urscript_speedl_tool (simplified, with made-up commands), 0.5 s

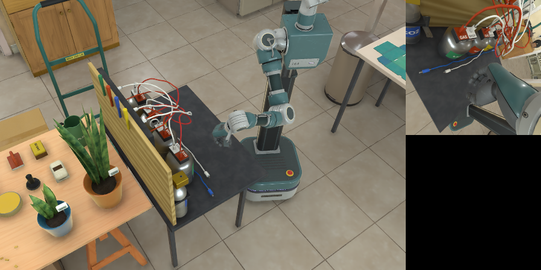R 108 1381 1093, 27 96 7, -86 20 47, 22, tips 15 28 124, 24 65 125, 6 66 126, -10 41 66, -21 40 59. Base. Camera 2334, 1 77 64, 100 -1 0

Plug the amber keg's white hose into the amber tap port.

speedl(in_tool([0.079, 0.044, 0.202, -0.02, -0.12, -0.61]), a=5)
rq_move(196)
set_thumb([0.000, 0.000, 0.000])
set_index([0.000, 0.000, 0.000])
set_middle([0.000, 0.000, 0.000])
set_ring([0.000, 0.000, 0.000])
set_little([0.000, 0.000, 0.000])
set_base([0.000, 0.000, 0.000])
